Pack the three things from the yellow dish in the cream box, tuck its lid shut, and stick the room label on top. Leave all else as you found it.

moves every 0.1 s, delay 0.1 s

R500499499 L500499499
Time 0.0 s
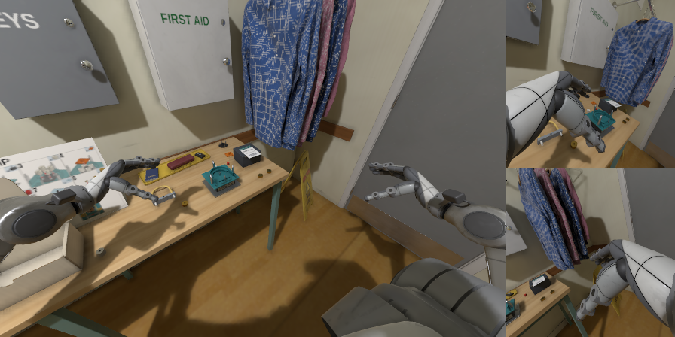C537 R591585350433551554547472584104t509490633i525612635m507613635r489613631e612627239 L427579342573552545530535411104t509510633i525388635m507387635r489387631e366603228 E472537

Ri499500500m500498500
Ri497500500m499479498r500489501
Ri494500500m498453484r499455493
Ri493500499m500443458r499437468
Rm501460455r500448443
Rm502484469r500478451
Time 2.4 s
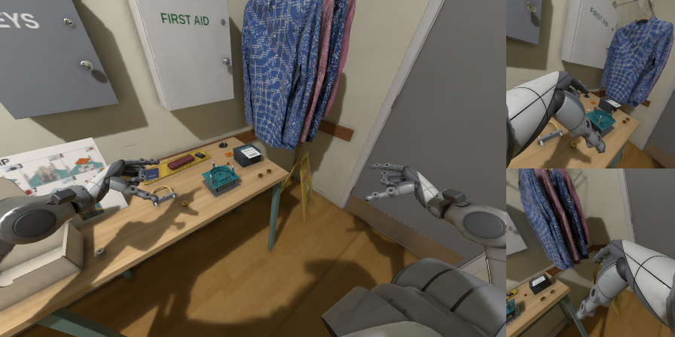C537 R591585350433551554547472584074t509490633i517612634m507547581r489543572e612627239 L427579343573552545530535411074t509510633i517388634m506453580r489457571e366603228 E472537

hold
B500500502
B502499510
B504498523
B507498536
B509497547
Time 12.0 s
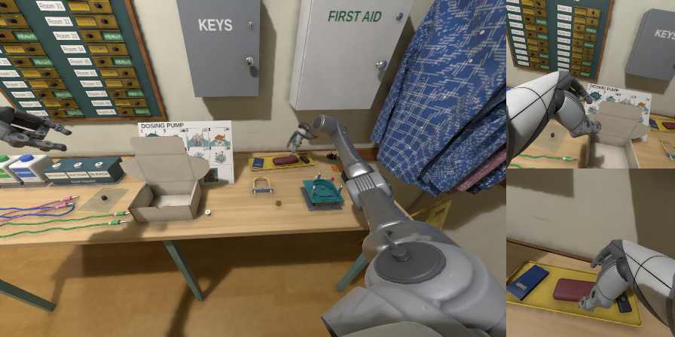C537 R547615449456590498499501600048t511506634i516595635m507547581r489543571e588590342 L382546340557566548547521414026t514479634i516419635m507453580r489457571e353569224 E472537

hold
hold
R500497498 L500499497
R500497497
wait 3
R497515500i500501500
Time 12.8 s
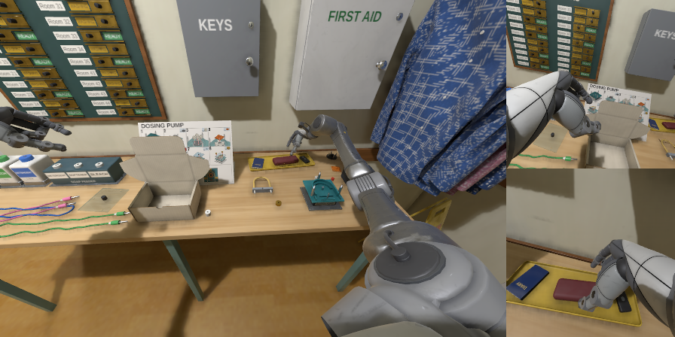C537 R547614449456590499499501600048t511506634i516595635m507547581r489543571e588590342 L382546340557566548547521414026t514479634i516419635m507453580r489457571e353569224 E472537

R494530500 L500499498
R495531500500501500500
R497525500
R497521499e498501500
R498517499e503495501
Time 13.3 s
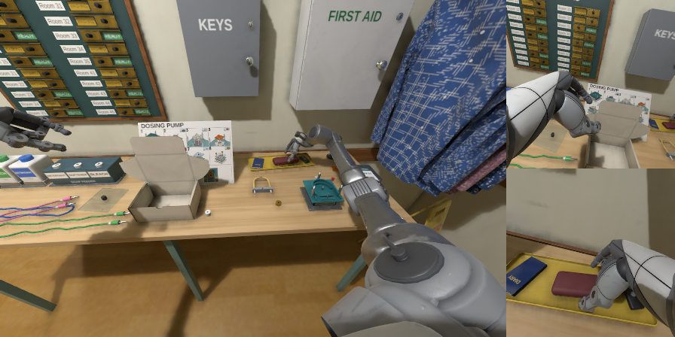C537 R545627449456590498500502600049t511506634i516596635m507547581r489543571e586595341 L382546340557567548547521414026t514479634i516419635m507453580r489457571e353569224 E472537

R501509499
R500502498
hold
hold
R498498499i500498500
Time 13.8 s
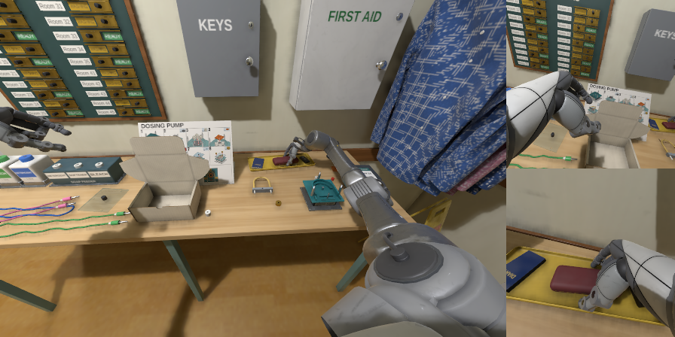C537 R544632449456590499500501600049t511506634i516596635m507547581r489543571e587594341 L382546340557566548547521414026t514479634i516419635m507453580r489457571e353569224 E472537

R497498499t501503500i500495500
R499499499
R502499498i500495500
R503498498t501503500i500495500
Ri500495500
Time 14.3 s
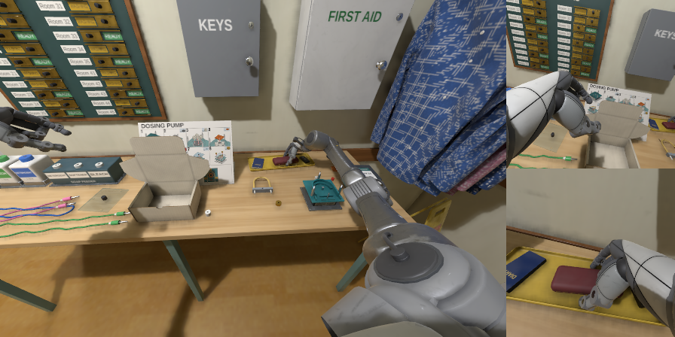C537 R544632449456590499500501600044t512509634i516590635m507547581r489543571e587594341 L382546340557566548547521414026t514479634i516419635m507453580r489457571e353569224 E472537

Ri500495500
Rt501502500i500495500
Ri500495500
Rt500502500i500495500
Rt500501500i500497500
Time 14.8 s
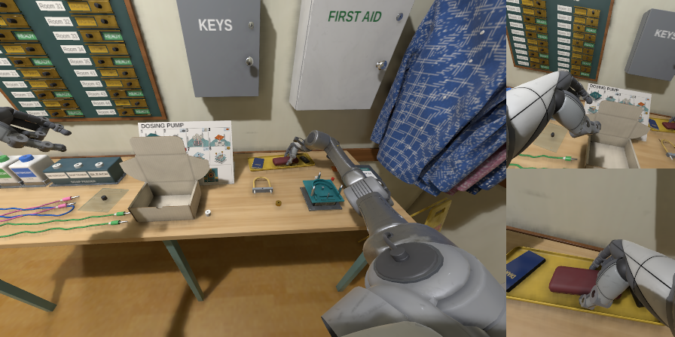C537 R545632449456590499500501600037t512512634i516583636m507547581r489543571e587594341 L382546340557566548547521414026t514479634i516419635m507453580r489457571e353569224 E472537

Rt500509499i501490498m500500497r500500498
R500497499t501517498i502483497r500500497
R500494499t501520498i502481496m500500496r500500497
R500487499t501522497i502480496m500500497r500500497
R500480498t502522497i502480496m500500497r500500497
R499470498t501522497m500500497r500500497
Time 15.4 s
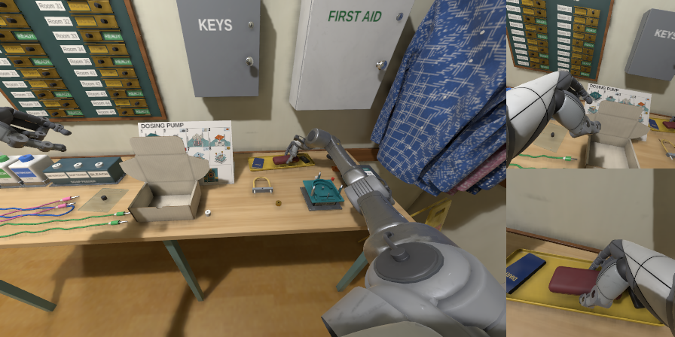C537 R545629449456590499500501600034t512513634i517581635m507547576r489544567e588593341 L382546340557566548547521414026t514479634i516419635m507453580r489457571e353569224 E472537

R499465499t501521497m500500497r500501497
R500475499t501521497m500500497r500501497
Rt501521497m500500497r500501497
R500498499t501521497m500500497
Rt501521497m500500497r500501498 L500499499
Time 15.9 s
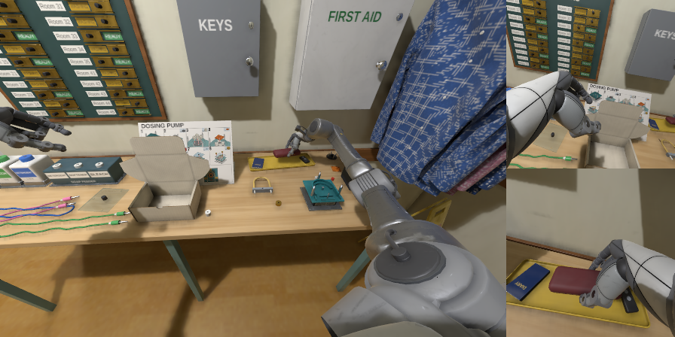C537 R544618449456590499500501600034t513514634i517581635m507547571r489545562e590588342 L382546340557566548547521414026t514479634i516419635m507453580r489457571e353569224 E472537

R499495496t501521497m500501498
R494481484501500503500t501521497m500501498r500502499
R489467471501500506500t501521497m500501499e518505487
R486463462501500508500t501521497
R484467459501499508500t501521497
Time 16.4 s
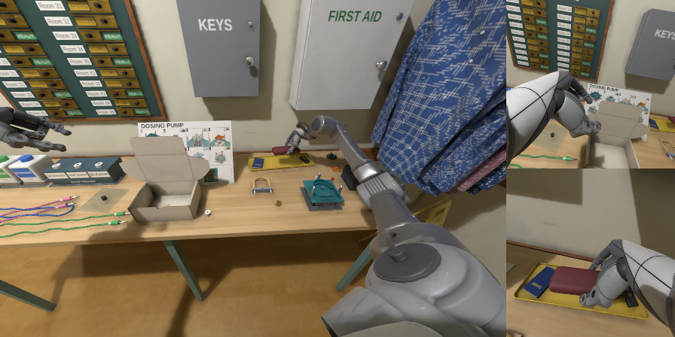C537 R541609441451587500501500600035t513514634i517581635m507548568r489547560e595589339 L382546340557566548547521414026t514479634i516419635m507453580r489457571e353569224 E472537

R481474456500500506500t501521497
R480480453499500505500t501521497e518506483
R479488451499500504500t501521497e516509482
R477494449499500503500t501521497e514510482
R474498451500500503500t501521497e509510485
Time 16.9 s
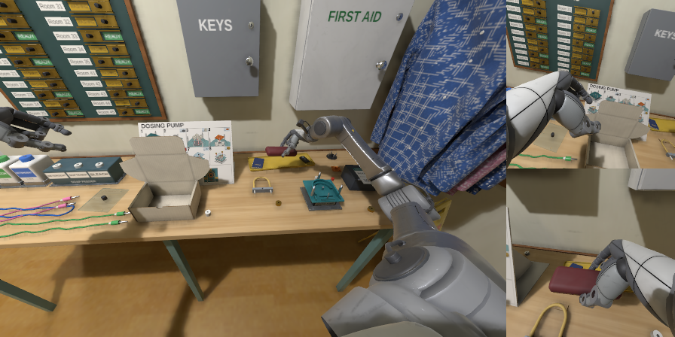C537 R531599417443582501502499600035t513514634i517581635m507548568r489547560e608592329 L382546340557566548547521414026t514479634i516419635m507453580r489457571e353569224 E472537

R470500454500501503500t501521497e503511490
R466500456499501503500t502521497e498510496
R463500459t502521497e493510501
R460500463499500502500t502521497e485510507
R457499465500500502500t502521497e480511511
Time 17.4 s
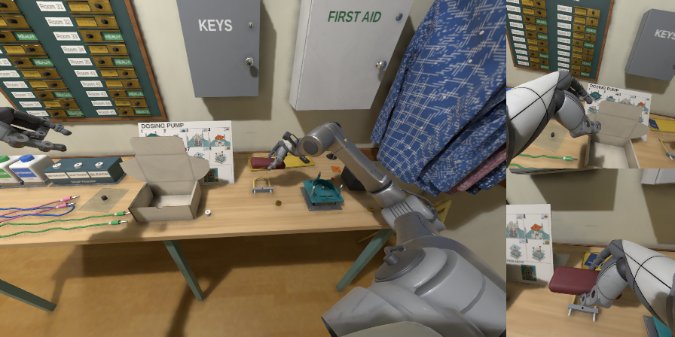C537 R513599393440580503504500600035t513514634i517581635m507548568r489547560e610597324 L382546340557566548547521414026t514479634i516419635m507453580r489457571e353569224 E472537

R456500467500500502500t502521497e475512514
R456499469500500502500t502521497e470512516
R455499470t502521497e466512517
R454500470500500502500t502521497e461512517
R453501473t502521497e457512517
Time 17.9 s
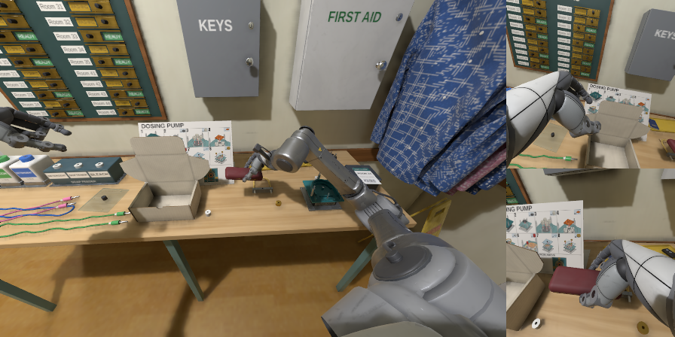C537 R489600376437578503505499600035t513514634i517581635m507548568r489547560e596604330 L382546340557566548547521414026t514479634i516419635m507453580r489457571e353569224 E472537

R452501477500500501500t502521497e452511517
R451501482499500500500t502521497e447507517
R449502486499500498500t502521497e444503517
R447502490500500496500t502521497e443496518
R447502493500500495500t502521497e448481522
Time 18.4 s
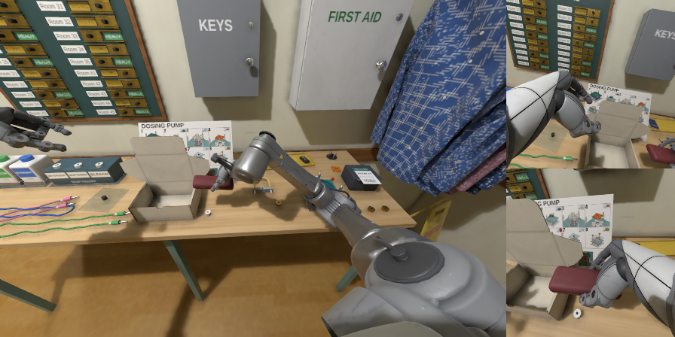C537 R461601365438579503505500600035t513514634i517581635m507548568r489547560e569608339 L382546340557566548547521414026t514479634i516419635m507453580r489457571e353569224 E472537

R448503497500500495500t502521497e455466526
R448504501500500495500t502521497e457458525
R448504502499500495500t502521497e455457521
R449503502499500496500t502521497e454458515
R449505502500500496500t502521497e451463508
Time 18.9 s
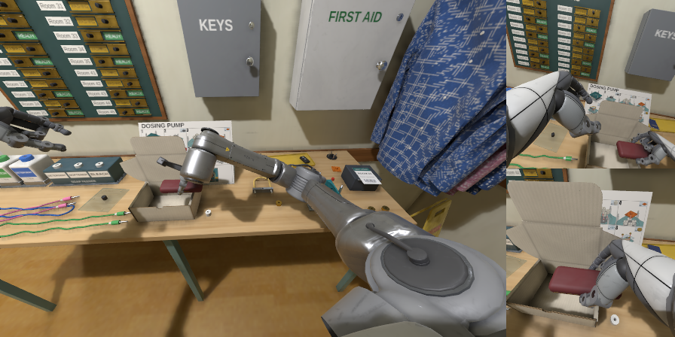C537 R432604364447585503506500600035t513514634i517581635m507548568r489547560e542591351 L382546340557566548547521414026t514479634i516419635m507453580r489457571e353569224 E472537

R452509502500501495500t502521497e451474500
R464521502499501496500t502521497e461485496
R478533501499501497500t502521497e475495495
R490540501499502497500t502521497e484501495
R496542501498502498500t502521497e489502496 L503498500500500501500
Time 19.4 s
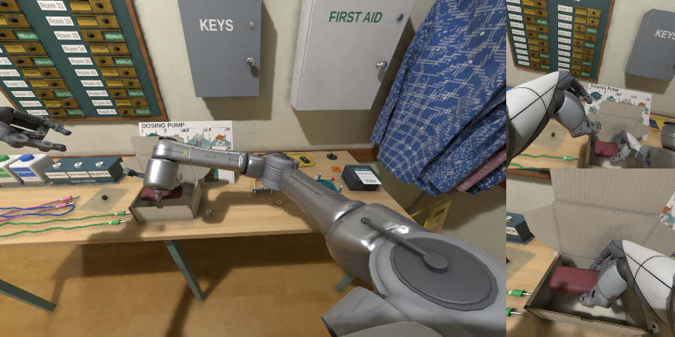C537 R412616364454589503507500600035t513514634i517581635m507548568r489547560e521578351 L382546340557566548547521414026t514479634i516419635m507453580r489457571e353569224 E472537

R499537501499501499500t502521497e494509495
R501527499t502521497 L501499499
R502514499t502521497
R502504500499500500500t502521497
Rt502521497
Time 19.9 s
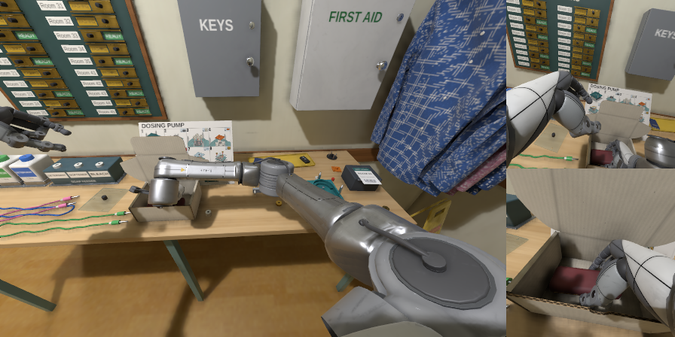C537 R411632365456590503509501600035t513514634i517581635m507548568r489547560e518582349 L382546340557567548547522414026t514479634i516419635m507453580r489457571e353569224 E472537

R502498500500500500500t502521497
R501499499t501516498i501484497
R500500499t500505500i500495500
R499500499t500499500i500501500e495495500
R501500500e496490502
R503497500e499490503
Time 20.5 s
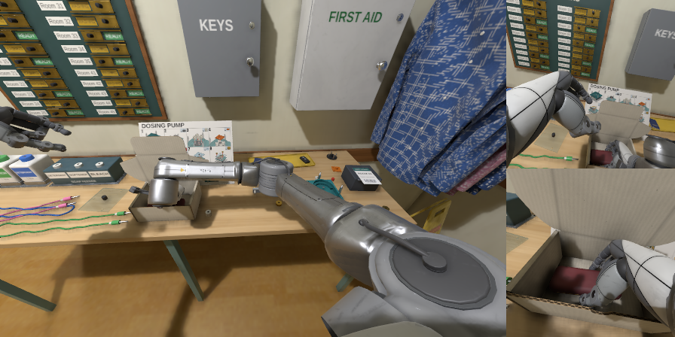C537 R410632364456590503509501600037t512513634i516582636m507548568r489547560e517581349 L382546340557567548547522414026t514479634i516419635m507453580r489457571e353569224 E472537

R504487500t500499500i500501500
R504474499t499497500i500503500
R504461499501499502500t499494500i500509500m500499504r500499503
R507453500501498503500t499494500i500510500m500499506r500497506
R515452500501498504500t500497500m500500506r500497507
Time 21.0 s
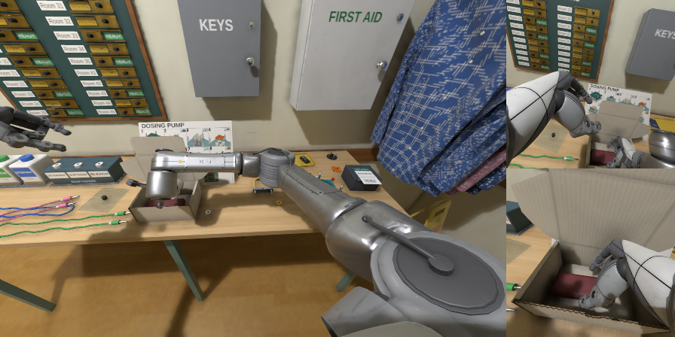C537 R412622365455589503508501600042t512509634i516587636m507548569r489547561e519573352 L382546340557567548547522414026t514479634i516419635m507453580r489457571e353569224 E472537

R526459499501499504500t500501500m500500507r500498507
R539474498500499505500m500500506e539495509
R549488498500499505500r500500503e549503507
R553494498500500505500t500501500m500500502e555503505
R554495498500500505500e555501501
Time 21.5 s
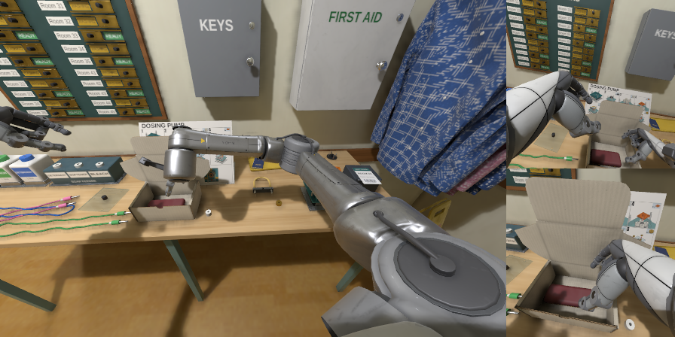C537 R427604364447585504506500600047t511507634i516594636m507547579r489543570e537566358 L382546340557567548547522414026t514479634i516419635m507453580r489457571e353569224 E472537

R554495497500500504500e557501498
R554496498500499504500e559498494
R553497503500499505500
R552498508500500505500
R547499513500503504500
